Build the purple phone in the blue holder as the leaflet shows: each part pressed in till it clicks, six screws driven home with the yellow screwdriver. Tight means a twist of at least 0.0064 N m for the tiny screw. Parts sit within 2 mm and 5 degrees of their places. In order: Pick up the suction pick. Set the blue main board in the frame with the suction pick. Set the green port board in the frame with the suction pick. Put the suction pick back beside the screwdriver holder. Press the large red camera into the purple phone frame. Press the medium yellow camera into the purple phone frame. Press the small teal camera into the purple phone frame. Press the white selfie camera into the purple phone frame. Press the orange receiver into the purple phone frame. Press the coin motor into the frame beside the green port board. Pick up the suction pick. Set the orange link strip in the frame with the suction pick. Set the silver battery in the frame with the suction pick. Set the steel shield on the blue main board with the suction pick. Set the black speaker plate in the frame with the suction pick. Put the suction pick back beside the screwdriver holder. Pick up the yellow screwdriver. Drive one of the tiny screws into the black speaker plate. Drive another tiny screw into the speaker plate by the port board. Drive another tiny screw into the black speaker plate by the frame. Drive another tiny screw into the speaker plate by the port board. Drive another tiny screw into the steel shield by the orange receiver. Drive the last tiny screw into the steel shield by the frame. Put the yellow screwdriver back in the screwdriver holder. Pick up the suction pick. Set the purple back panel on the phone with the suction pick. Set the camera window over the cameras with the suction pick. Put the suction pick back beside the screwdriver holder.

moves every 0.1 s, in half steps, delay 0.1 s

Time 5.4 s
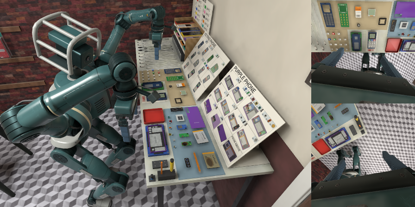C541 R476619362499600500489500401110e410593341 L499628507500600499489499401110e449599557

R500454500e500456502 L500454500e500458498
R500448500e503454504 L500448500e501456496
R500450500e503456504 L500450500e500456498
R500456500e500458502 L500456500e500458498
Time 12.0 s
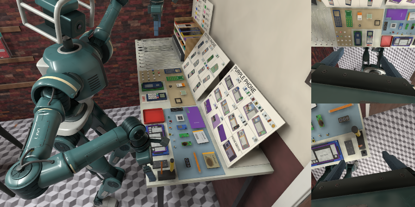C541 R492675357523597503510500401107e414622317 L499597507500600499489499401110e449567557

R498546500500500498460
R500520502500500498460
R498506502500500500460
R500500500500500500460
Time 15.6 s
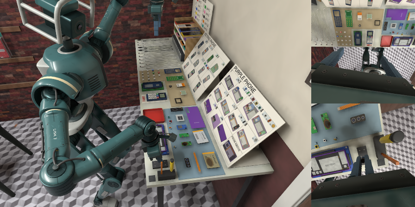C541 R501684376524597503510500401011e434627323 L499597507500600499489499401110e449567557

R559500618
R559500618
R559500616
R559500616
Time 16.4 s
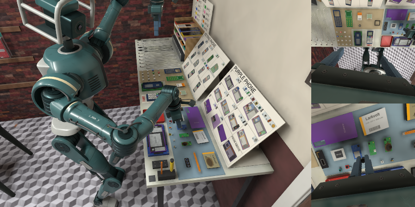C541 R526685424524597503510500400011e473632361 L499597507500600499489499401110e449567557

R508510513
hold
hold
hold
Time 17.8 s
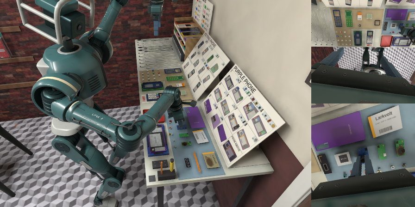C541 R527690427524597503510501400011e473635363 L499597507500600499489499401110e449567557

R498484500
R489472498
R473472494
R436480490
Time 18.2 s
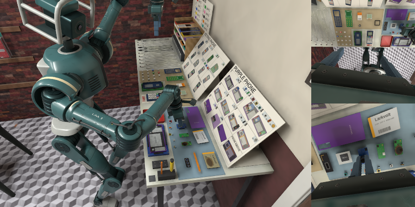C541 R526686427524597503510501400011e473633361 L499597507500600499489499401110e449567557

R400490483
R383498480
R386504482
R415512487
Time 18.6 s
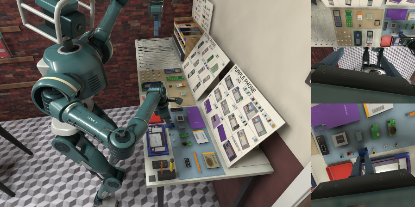C541 R505684423525597503510501401011e466633350 L499597506500600499489499401110e449567557

R448518492
R477514496
hold
hold
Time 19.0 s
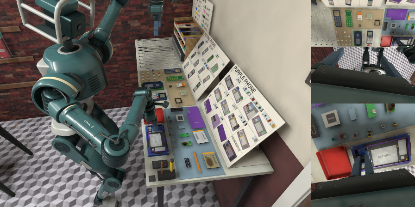C541 R495687422524597503510500400011e464635347 L499597507500600499489499401110e449567557

hold
hold
R498504500
R498508498
R498508498
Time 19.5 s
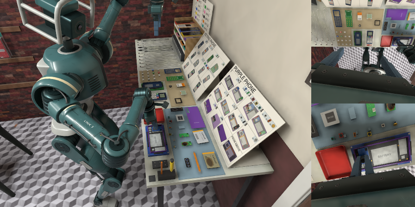C541 R495688421524597503510500400011e464635347 L499597507500600499489499401110e449567557

R500506500
R500504500
R500506500
hold
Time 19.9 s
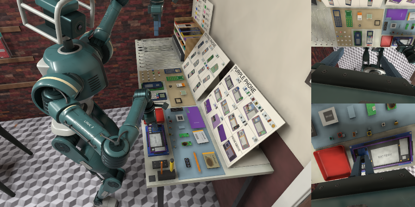C541 R495689421524597503510500400011e464635347 L499597507500600499489499401110e449567557

hold
hold
R500506498512500502500
R500508498527500504500
R499510496537500506500
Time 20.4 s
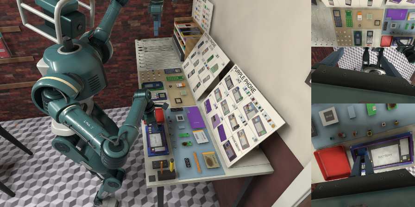C541 R495688421524597509510506401011e460636343 L499597507500600499489499401110e449567557

R499510494542500508500
R499516496527500506500
R499520496511502502500
R500518498
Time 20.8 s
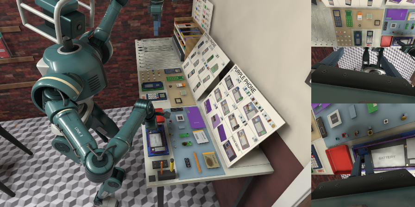C541 R495689421521593531510530405011e452638336 L499597506500600499489499401110e449567557

R500518498498500502500
hold
hold
R498516498
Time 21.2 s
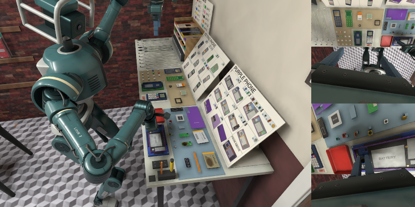C541 R495689421522592531510530405011e451638336 L499597507500600499489499401110e449567557

R498514498
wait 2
R500502498
R500490498
R508482497492500501500
R520478497486500498500
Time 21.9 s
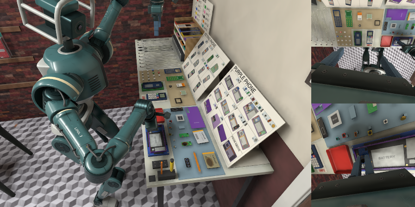C541 R495687421521593530509529405011e452638336 L499597507500600499489499401110e449567557

R547484490481500497500
R576490484479500497500
R603494475479500497500
R615498472479500497500
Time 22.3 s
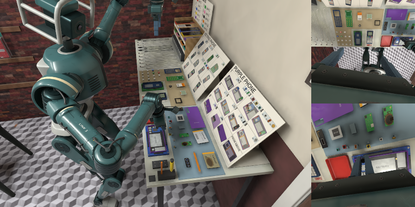C541 R511684417522596516510514401011e461634344 L499597507500600499489499401110e449567557

R611502472479500497500
R592506479479500497500
R563510486
R535514490493498497500
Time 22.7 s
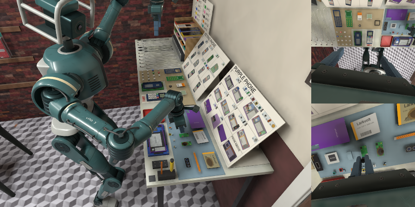C541 R529685413523597504510501401011e468632352 L499597507500600499489499401110e449567557

R513512494
hold
hold
hold
hold
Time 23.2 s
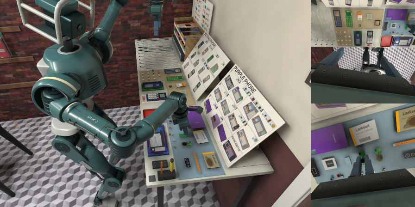C541 R532687412524597502511500401011e469632354 L499597507500600499489499401110e449567557

R502508502
R502514502500502500500
R500516502
R500514500
R500512500
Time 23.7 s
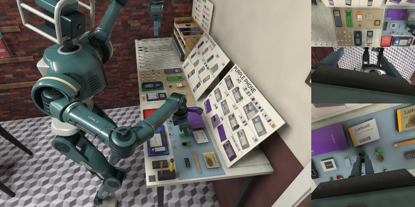C541 R532689412524597502510500401011e470633355 L499597507500600499489499401110e449567557

R498510500
hold
hold
R498496500
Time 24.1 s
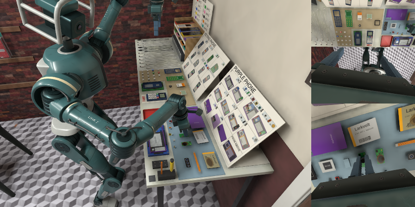C541 R532690412524597502510500401011e469633355 L499597507500600499489499401110e449567557

R498486500
R495476497
R486474490
R463478473
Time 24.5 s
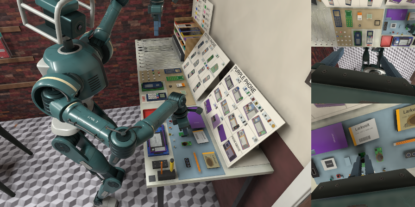C541 R531687412524597502510500401011e469632354 L499597507500600499489499401110e449567557

R438482455
R413490437
R402498429
R406504434
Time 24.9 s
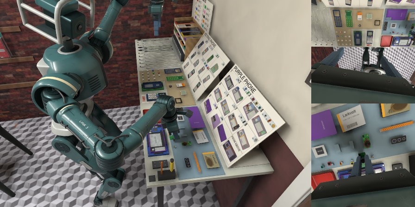C541 R517684401525597502510500401011e461630342 L499597507500600499489499401110e449567557

R420508444
R447516462
R470518478
R489514492
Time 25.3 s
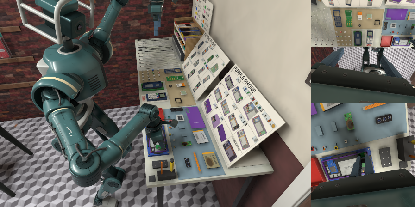C541 R502686391524597502510500401011e446630330 L499597506500600499489499401110e449567557

hold
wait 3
R500502502
R502506502
R502508500
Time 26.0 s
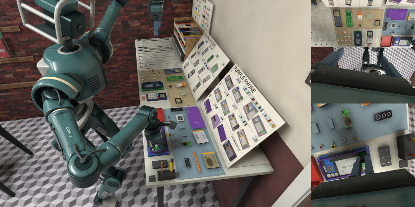C541 R501687391524597502510500401011e445630329 L499597507500600499489499401110e449567557

R500506500
R500506500
R500506500
R500504500
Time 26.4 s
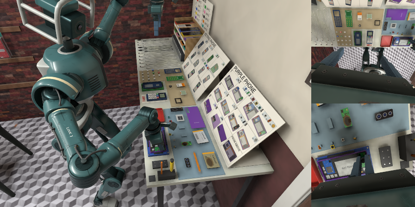C541 R502689391524597502510500401011e445631329 L499597507500600499489499401110e449567557

hold
hold
R498506502488500500500
R498508502473500498500
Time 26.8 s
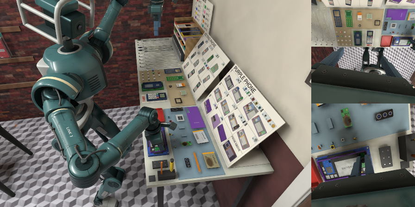C541 R502689391524597499510497401011e446631330 L499597506500600499489499401110e449567557

R499508504461500498500
R499508504459500496500
R499512504473500498500
R498516502
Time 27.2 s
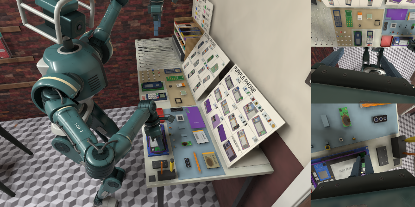C541 R502689391527593476509472404011e454631336 L499597507500600499489499401110e449567557

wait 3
R500512500
R500510500
R500508500
hold
hold
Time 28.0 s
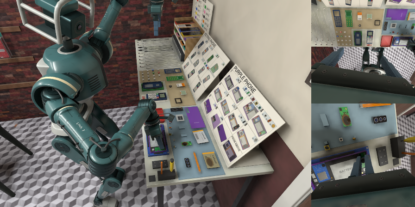C541 R502689392527593474509471405011e456631338 L499597507500600499489499401110e449567557

R498498500
R498490498
R499478492508500501500
R495472481516500501500
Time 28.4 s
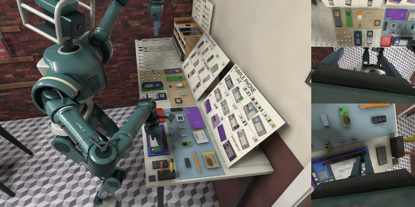C541 R501687391526593476510473404011e455630336 L499597507500600499489499401110e449567557

R486478448523500502500
R478488412525500502500
R470494385527500502500
R465502380525500502500
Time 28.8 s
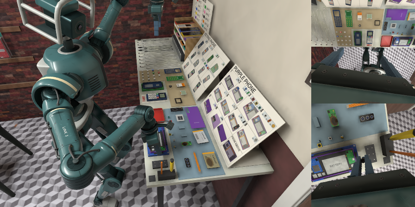C541 R498684378525596491510488401011e441628326 L499597507500600499489499401110e449567557

R469520396517500503500
R477538417511502502500
R489544453
R495536483
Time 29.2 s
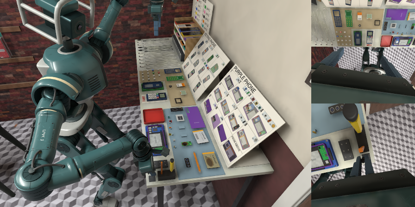C541 R492690357524597503509500400011e416624317 L499597506500600499489499401110e449567557

R500526498
R500516500
hold
hold
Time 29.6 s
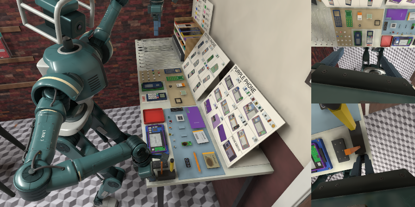C541 R492693357524597502509500400011e416625317 L499597507500600499489499401110e449567557

hold
R500500500500500500500
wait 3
R502502500500500500515
hold
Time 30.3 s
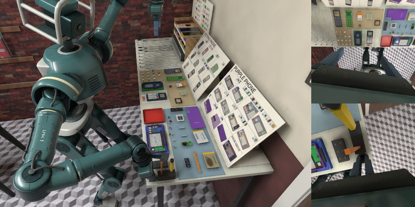C541 R492693357524597502509500400016e416625317 L499597507500600499489499401110e449567557

R500500500
hold
hold
hold
R498482500
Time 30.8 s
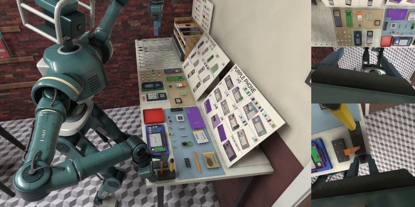C541 R492693357524597502509500400026e416625317 L499597507500600499489499401110e449567557

R498466500502504502500
R498470502509534505500
R503484504515568506500
R504494512521594507500
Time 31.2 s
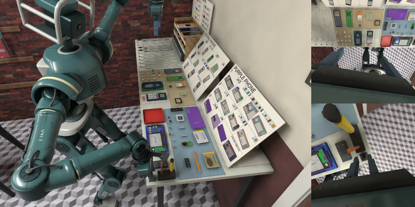C541 R492687357523597502493504400026e416624317 L499597507500600499489499401110e449567557

R505494521523606506500
R509496533521610507500
R513498543522610509494
R514500552522612509500e553510516
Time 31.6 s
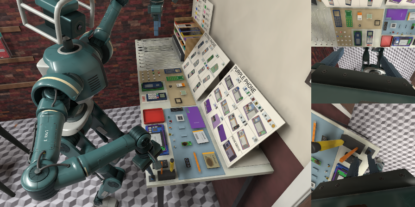C541 R494686364518598502419516444023e423627319 L499597507500600499489499401110e449567557

R516500560519612507500
R518500574517614507500
R521502582517612507500
R525502593515614506500
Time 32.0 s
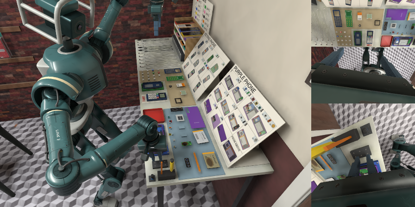C541 R497686377514599502402514514020e433629323 L499597506500600499489499401110e449567557

R526500601513612506500
R527500609513612506500e590524571
R530500615511614506500e590520581
R532500612511616506500
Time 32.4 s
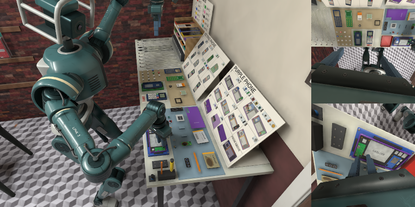C541 R504687401510600501452504588020e456636339 L499597506500600499489499401110e449567557

R529500609509616505500
R526500597509614505500
R524498589507612505500
R523500579507614505500
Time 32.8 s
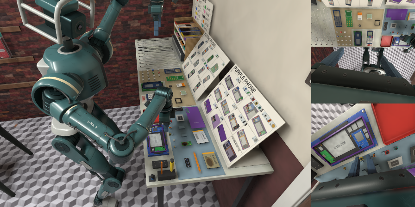C541 R510686423505600500533498594020e469641359 L499597507500600499489499401110e449567557

R519502570505614505500
R517504558503616506500
R516506548501610506500
R512512535501590504500
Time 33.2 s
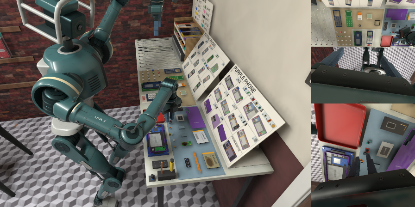C541 R514687436500600500592500539020e474645373 L499597507500600499489499401110e449567557

R507518521500564502500
R504516510500534500500
R503512504
hold
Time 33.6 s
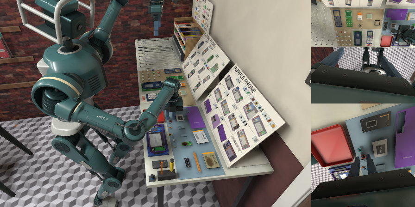C541 R515690439499600500600501509020e474647377 L499597506500600499489499401110e449567557

R500504500
hold
hold
hold
R498510500
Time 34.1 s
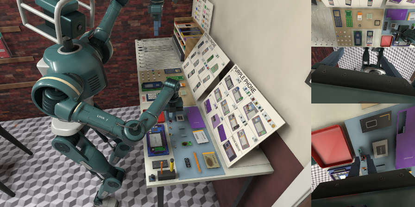C541 R515691439499600500600501510020e474647377 L499597507500600499489499401110e449567557

R498520498502498500500
R498518498
R500508500
R500504502
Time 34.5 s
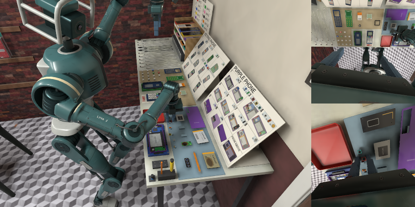C541 R514694438500600501599500511020e473649377 L499597506500600499489499401110e449567557

R500502500500500500497
R500500500
R500500500500500500497
hold
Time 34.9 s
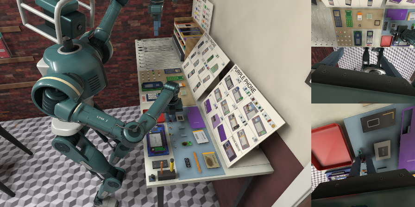C541 R514694439500600501599500511014e473649377 L499597507500600499489499401110e449567557

R500500500500500500497
hold
R500496500
R500484500500500500497
R500472500500494500500
R500476500500464500500
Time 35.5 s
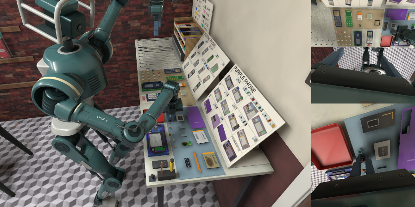C541 R514693439500600500599500511014e473648377 L499597507500600499489499401110e449567557

R498488500500430500500
R496494499500406500500
R495492497500392500500
R491490493500388500500
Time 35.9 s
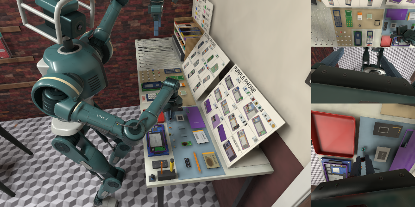C541 R514689439500600500585500553014e475645376 L499597507500600499489499401110e449567557

R489490492500386500500
R482492489502386500500
R480492487502386500500
R475494486500386500500
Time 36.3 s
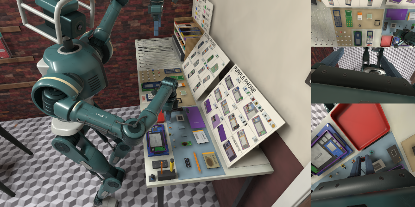C541 R511687436500600501508499600014e475639370 L499597507500600499489499401110e449567557

R473496484500386500500
R469498483500388500500
R466500479500388500500
R464500479500386500500
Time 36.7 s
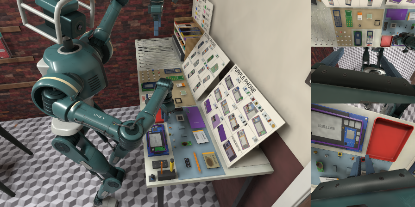C541 R505686433500600500432500573014e473637364 L499597507500600499489499401110e449567557

R464500479500384500500
R465500481500386500500
R467500481500386500500
R469500485500388500500
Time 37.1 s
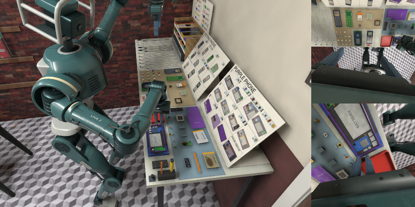C541 R498687429500600500400500508014e471635359 L499597507500600499489499401110e449567557

R471500486500386500500
R476502488500386500500
R478502489500386502500
R483504493498388502500
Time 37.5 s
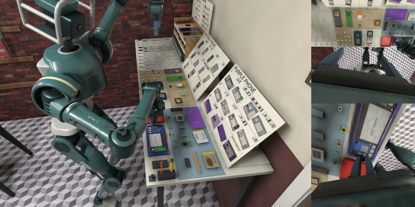C541 R491687426500600501435501424014e469632353 L499597507500600499489499401110e449567557

R485504494500390500500
R487506496500408500500
R491506497500434500500
R496506499500466500500
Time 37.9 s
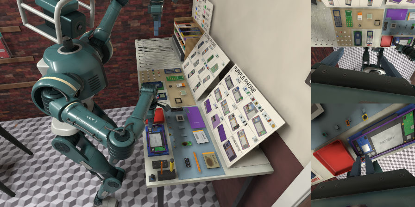C541 R488688425499600500501500400014e468631352 L499597507500600499489499401110e449567557

hold
hold
hold
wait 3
R500506500
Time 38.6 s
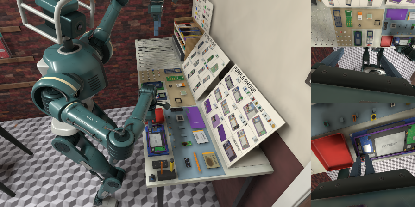C541 R488688424499600500510501401014e468631352 L499597507500600499489499401110e449567557

R500510498
R498510498
R500506498
R500502500
